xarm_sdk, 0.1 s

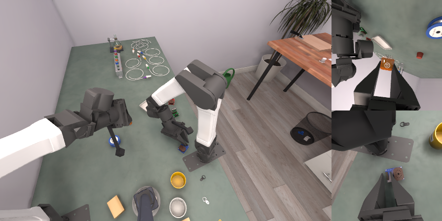R 143 -248 26, -48 -23 -84, -42 91 -1, 18. L 285 -34 152, 57 -52 -63, 48 84 -26, 30. Camera -91 -33 640, 57 -27 -78, -43 -90 0
right.set_servo_cartesian([143.4, -247.6, 25.8, -179.2, -32.4, -155.9])
right.set_gripper_position(204)
left.set_servo_cartesian([284.8, -33.7, 151.6, -157.8, 47.1, 166.9])
left.set_gripper_position(340)

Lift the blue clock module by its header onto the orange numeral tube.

right.set_servo_cartesian([142.8, -248.0, 22.0, -179.1, -32.6, -155.9])
left.set_servo_cartesian([280.0, -40.4, 148.2, -163.8, 50.6, 159.0])
left.set_gripper_position(226)
